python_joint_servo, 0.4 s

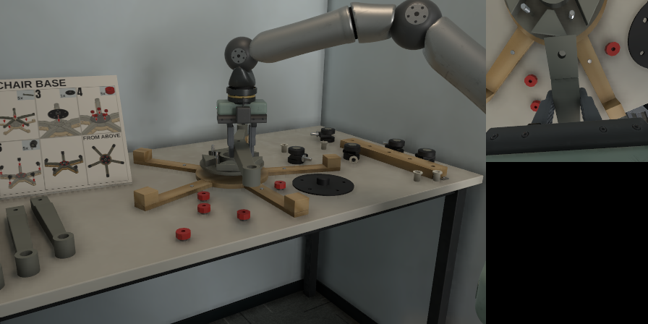R joints 9 48 34 65 -26 74 -108, 677 101 118, 0 0 -100, -76 -65 0, 35. Torso joints 380. Camera 75 974 427, 54 -79 -30, -82 -57 1
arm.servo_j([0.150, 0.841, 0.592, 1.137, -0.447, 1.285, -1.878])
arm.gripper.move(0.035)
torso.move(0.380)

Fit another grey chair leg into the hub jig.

arm.servo_j([0.294, 0.860, 0.665, 1.152, -0.505, 1.293, -2.353])
arm.gripper.move(0.000)
